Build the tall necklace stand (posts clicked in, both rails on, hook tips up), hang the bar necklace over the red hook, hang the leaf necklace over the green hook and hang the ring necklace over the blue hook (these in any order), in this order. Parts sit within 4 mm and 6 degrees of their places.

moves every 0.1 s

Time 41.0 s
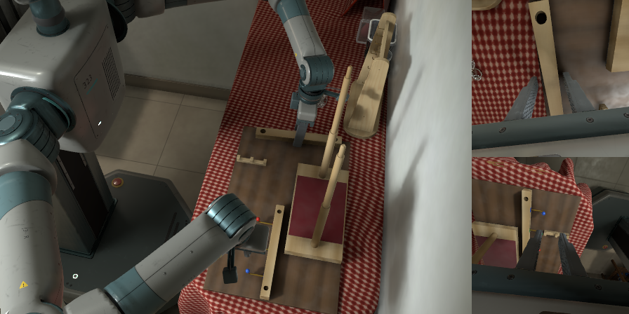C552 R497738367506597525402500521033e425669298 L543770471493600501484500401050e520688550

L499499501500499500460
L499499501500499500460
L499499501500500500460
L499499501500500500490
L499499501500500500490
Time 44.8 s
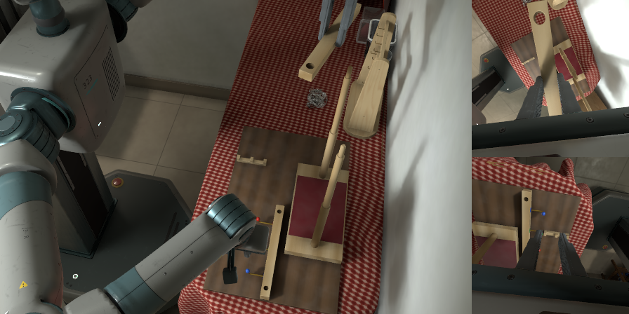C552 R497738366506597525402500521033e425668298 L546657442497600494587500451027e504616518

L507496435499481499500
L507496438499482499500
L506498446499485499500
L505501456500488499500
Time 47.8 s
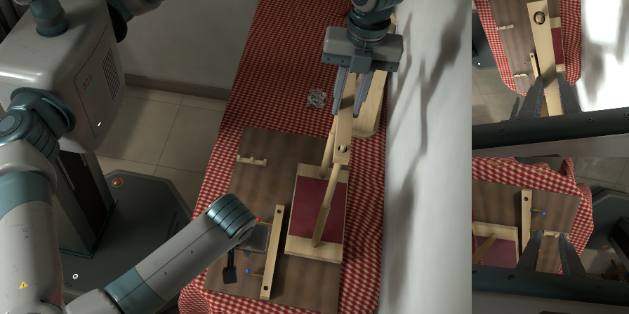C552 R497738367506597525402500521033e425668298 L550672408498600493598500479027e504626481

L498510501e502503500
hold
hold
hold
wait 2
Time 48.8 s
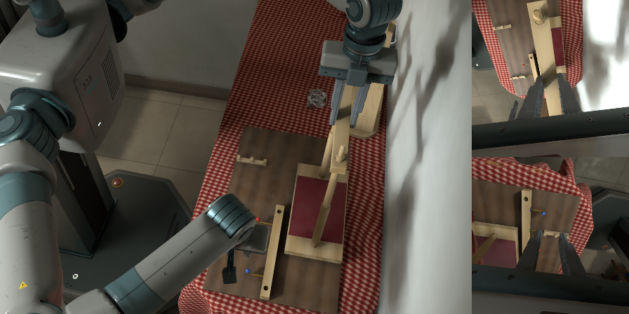C552 R497738367506597525402500521033e425668298 L550680408499600493598500479027e506627484

L498548502
L499551502500500500500
L498552501
L499551501e511521505
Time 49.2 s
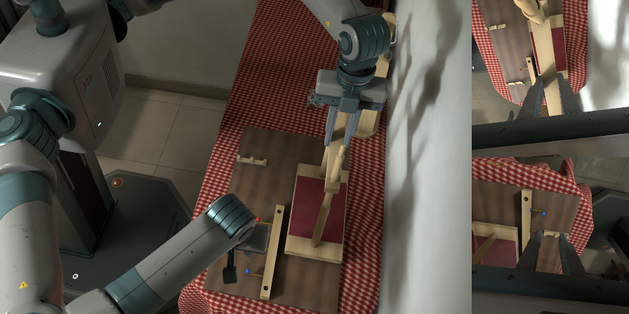C552 R497738367506597525402500521033e425668298 L550698408498600493598500479027e511634488

L498545501
L499536502
L499527502
L499521502
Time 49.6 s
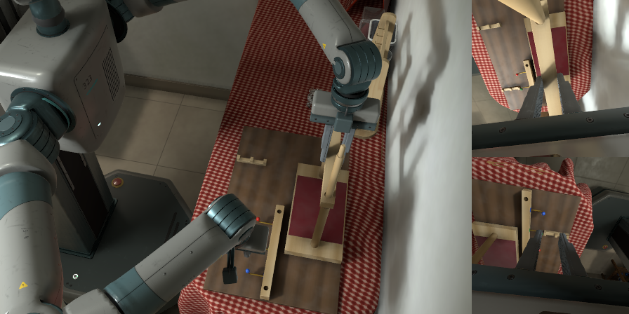C552 R497738367506597525402500521033e425668298 L550711408498600493598500479027e514639490

L499518501
L499516501
L499510501
hold
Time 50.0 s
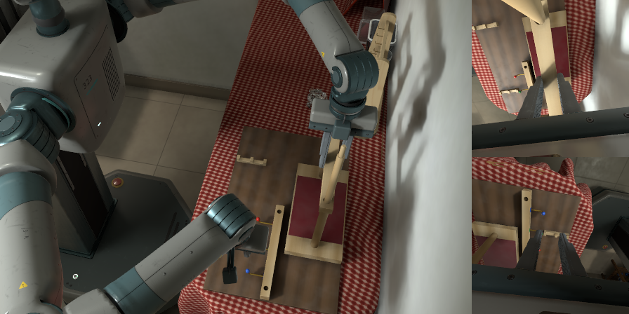C552 R497738367506597525402500521033e425668298 L550716408499600493598500479027e515642490

hold
hold
L499500502500500500518
L499497502
L499490501
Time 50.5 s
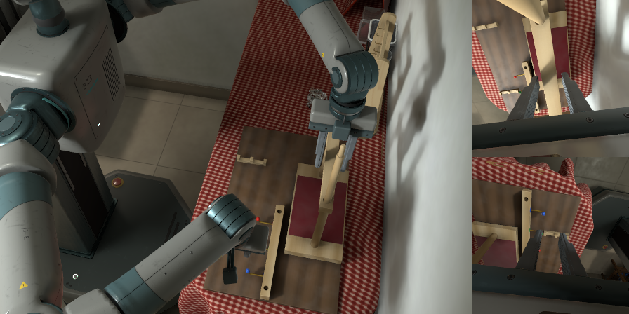C552 R497738367506597525402500521033e425668298 L550716408498600493598500479045e515642490

L497481501
L489473503
L479469506
L462474510
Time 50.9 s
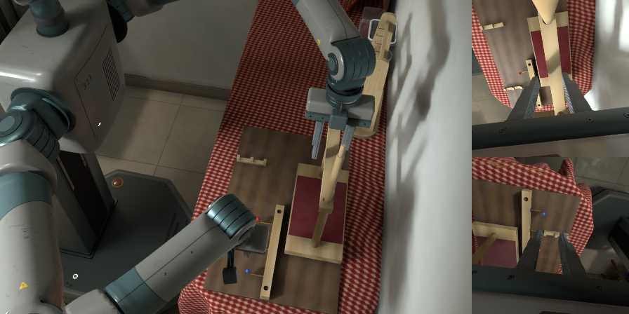C552 R497738366506597525402500521033e425668298 L546708409499600493598500479045e514637492

L448483513e492474522
L440492517e492475526
L440497521e492477527
L451505532
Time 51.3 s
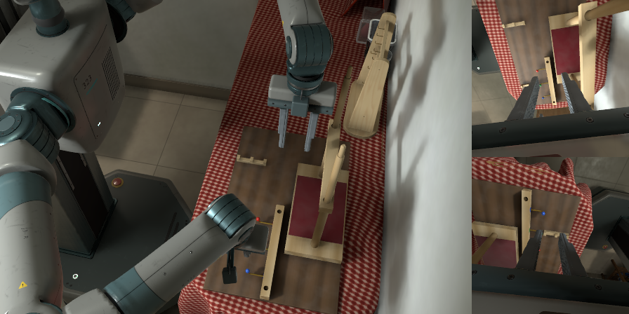C552 R497738367506597525402500521033e425668298 L527705414500600493598499479045e511628501

L466513543501500501500
L488522552
L505526555501500501503
L517528556501500501500e507517545
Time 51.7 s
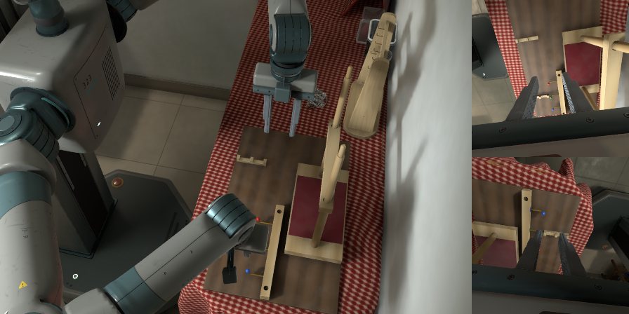C552 R497738367506597525402500521033e425668298 L523712431499600494598499479048e512627516

L521528555e506518543
L522528555502500500500e504518542
R499499502 L522528555e504520541
R503500506 L522529555e502521541
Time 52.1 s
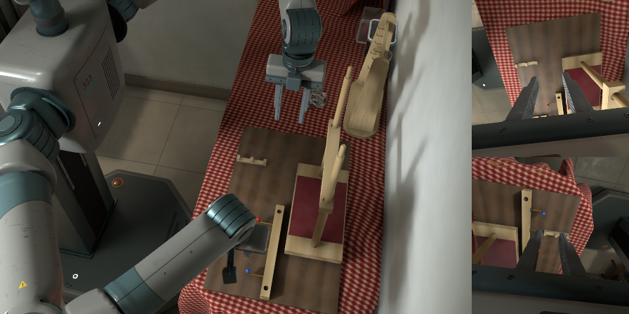C552 R497738367506597525402501521033e425668298 L531722450499600495598500479048e513633532

R507502513 L523528554501500500500
R513505522 L523529555
R519507531 L523528555502500499500
R524510540 L523528555
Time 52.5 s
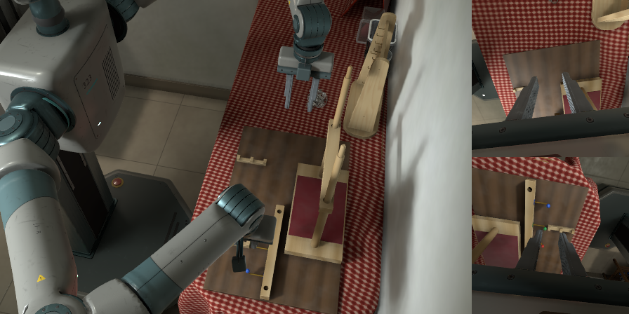C552 R502740374506597525402500521033e432668301 L540732468499600496598500479048e513641547

R528512545 L523528554502500499503e495520533
R531518544500500500500 L523528554e494520532
R533524538 L522528554e493520530
R531530526 L522528554
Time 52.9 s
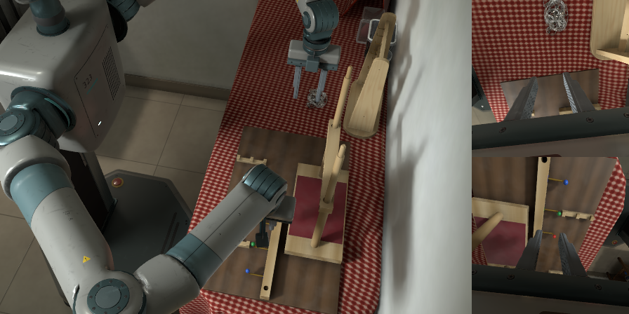C552 R513747388505597525402500520033e449670310 L548742487499600497598500479051e511648559

R526532514 L522528554501500500500
R520528504 L523527554502500499500
R513521499 L521528552
R506512498 L520526549e494529522
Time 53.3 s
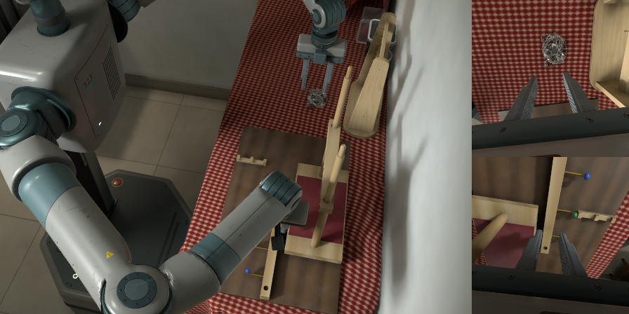C552 R520756390505597525402500521033e456675315 L557752505500600499598500479051e508656569

L518523544
L515517535501500499500
R499499500 L510512525
L505506514
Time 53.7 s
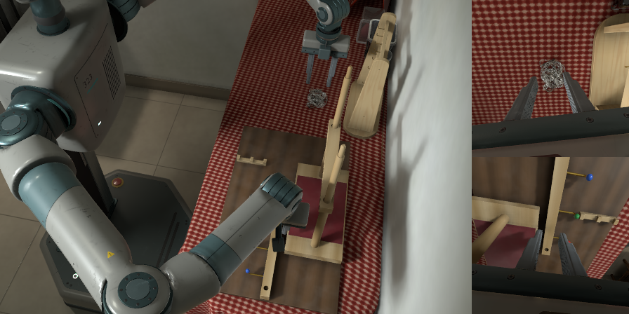C552 R521757390505597525402500521033e457676315 L562759517500600499598500479051e506663575

L502502506
hold
hold
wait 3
L499498498
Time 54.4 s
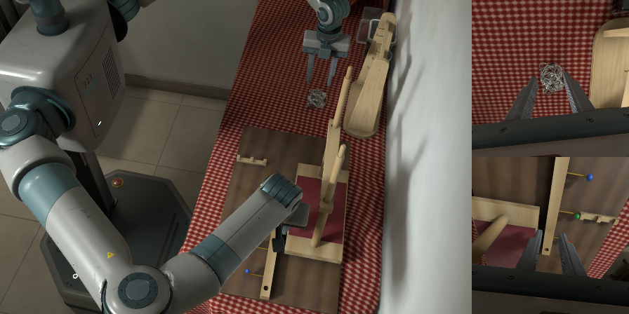C552 R521757390505597525402500521033e457676315 L562759518500600500598500479051e506664576

R499499499
L499498498
hold
hold
R499506500
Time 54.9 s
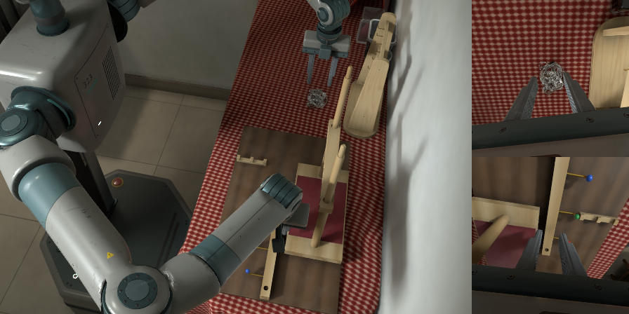C552 R521757390505597525402500521033e456676315 L562759517500600500598500479051e506663575

R499514500e504506503
R499523500e504510503
R499526500
R499526500
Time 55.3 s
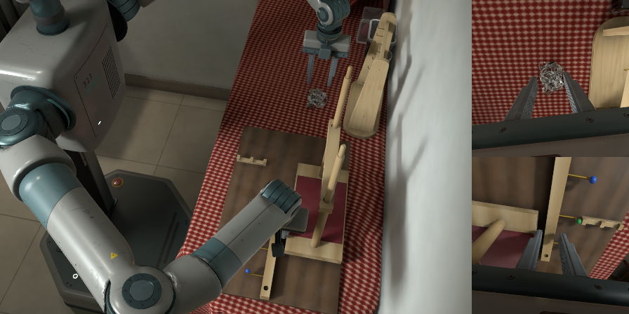C552 R521762390505597525402500521033e457679315 L562759517501600500598499479051e506663575

R499521500
R499514500
hold
hold
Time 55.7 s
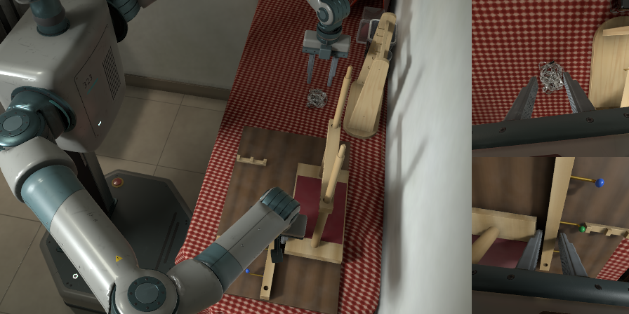C552 R521769390505597525402500521033e458682316 L562759517500600500598499479051e506663575

R499499500500500500467
hold
hold
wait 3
R499491500
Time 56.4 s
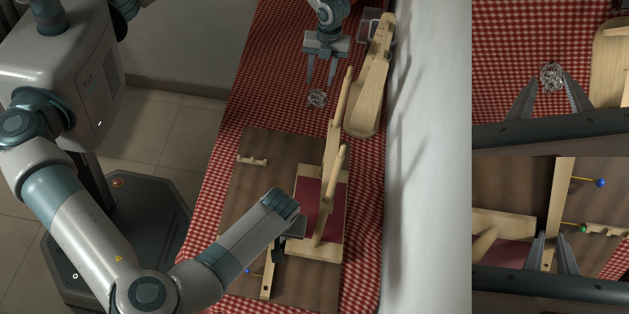C552 R521769390505597525402500521021e458682316 L562759517500600500598500479051e506663575

R499481500
R499465502
R499453504e500475501
R500442509e503470504
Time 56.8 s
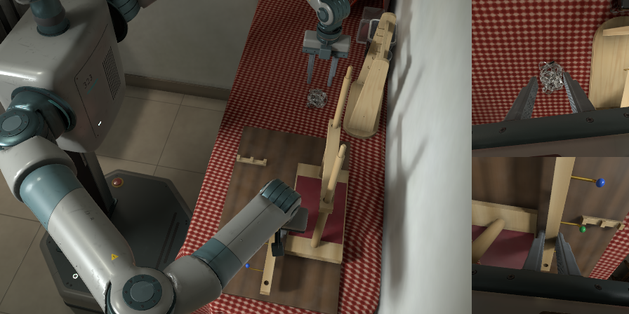C552 R521760390506597525402500521021e457677315 L562759517500600500598500479051e506664575

R500436513e505467507
R500433517e506466509
R500432518e507465512
R500432518e507466513
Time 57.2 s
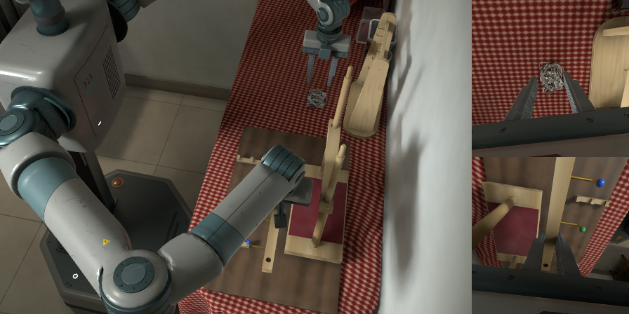C552 R521741395506597525402500521021e458665317 L562759517500600500598500479051e506663575

R501432517e506465514
R500433517e507467516
R500433518e506466517 L499499499
R500432518e506466519
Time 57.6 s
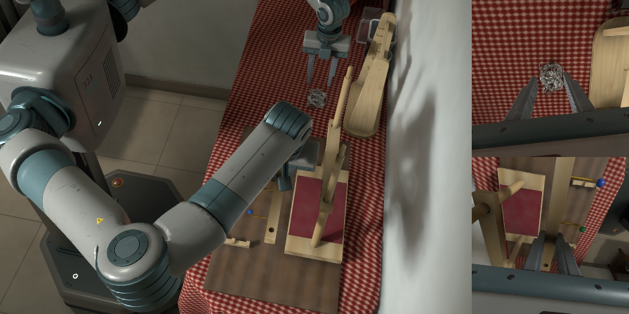C552 R522715402505597525402500521021e460653322 L562759517500600500598500479051e506664575

R500432518e505465520
R500432517e505467521
R500433517e505467523
R500433518e504466525
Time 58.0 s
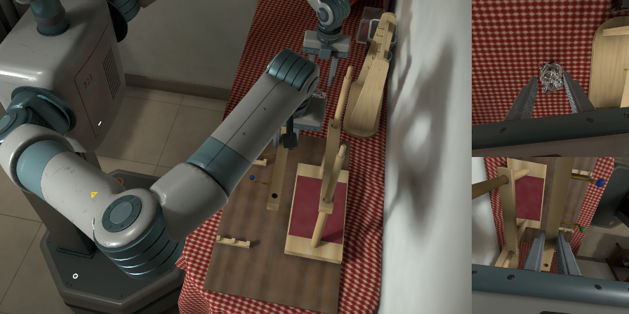C552 R522692408505597525402500521021e461641329 L562759517500600500598500479051e506663575

R500433518e504466527
R503433517e505467530
R508435516e507470534
R524444514e514476541
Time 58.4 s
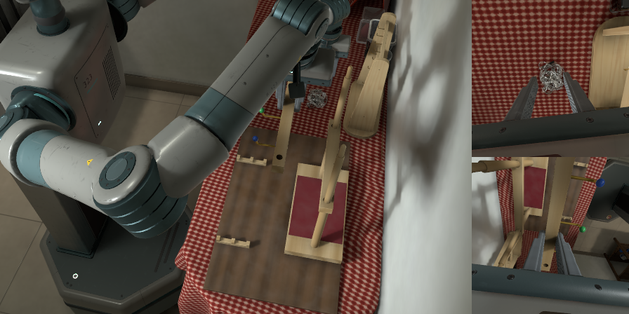C552 R524669414505597525402500521021e463629339 L562759517501600500598499479051e506663575

R539456512e522484549
R552472508e527493552
R555486504e528501551
R548498501
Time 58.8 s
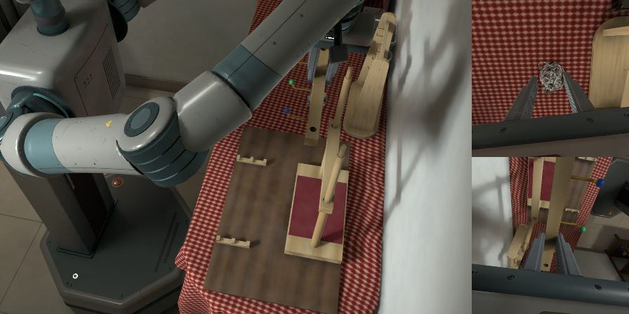C552 R539656417504597525402499520021e471624356 L562759517500600500598499479051e506663575

R538506499
R526511499
R518514498
R510511499
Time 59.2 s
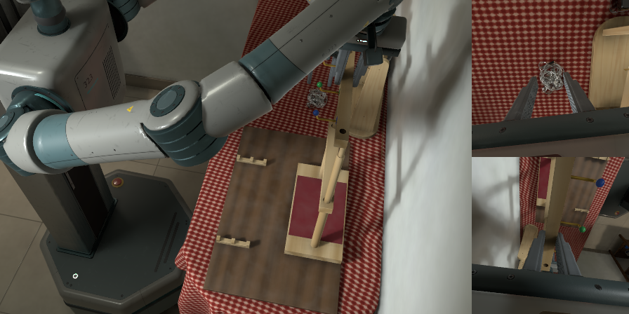C552 R550659417505597525402499521021e477627364 L562759517500600500598499479051e506663575

hold
R500501499500500499500
hold
hold
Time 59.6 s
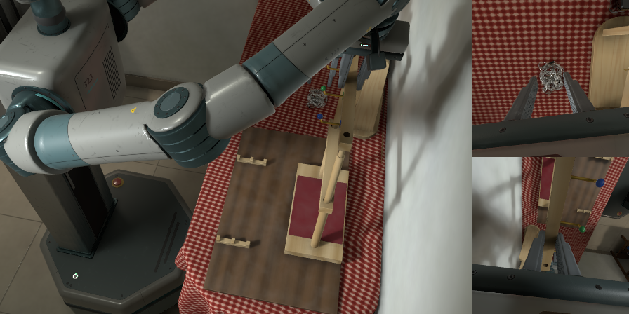C552 R552661417506597525402500521021e477628364 L562759517500600500598499479051e506663575

R498503498
R499508498500501500500
R499513498
R499514498
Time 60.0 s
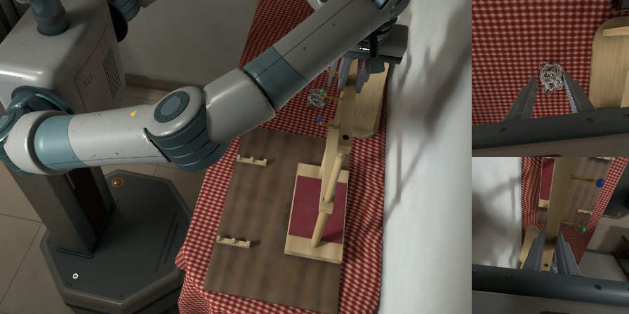C552 R552663417506597525402500521021e478629363 L562759517500600500598500479051e506663575

R498514498
R498514499e501506495
R498514499
R498513499
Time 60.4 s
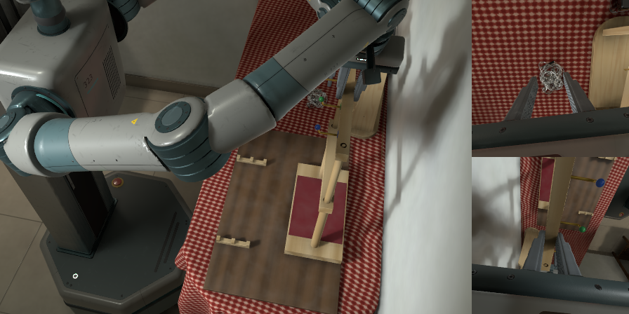C552 R552669417506597525402501521021e478631360 L562759517500600500598500479051e506663575

R498508499
hold
hold
R499499500500500500524 L499501501500497500500
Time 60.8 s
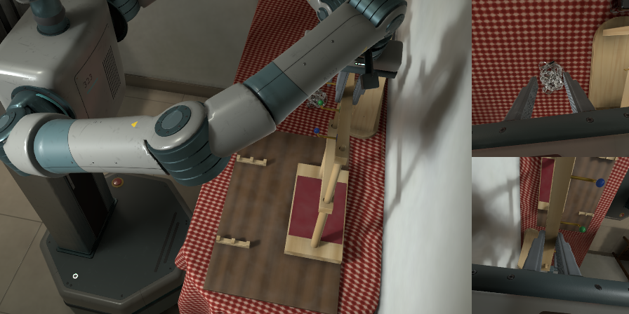C552 R552671417506597525402501521021e478632359 L562759517500600500598499479051e506663575

R499495499 L499504503500495500500
R499489499 L498507506500491500500
R497480499 L497510508500488500500
R489472499 L497513511500485500500
